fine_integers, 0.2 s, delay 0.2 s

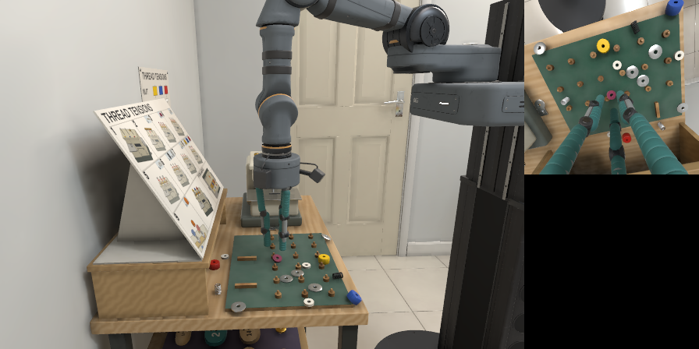R 518 124 61, 0 0 -100, -46 89 0, 30. Base. Camera 561 832 413, -2 -96 -26, -100 2 -2
51845,12383,6111,-7470,30482,-3,3013,0,0,0

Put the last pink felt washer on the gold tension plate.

51809,12428,5652,-7480,30458,-15,3014,3,0,0
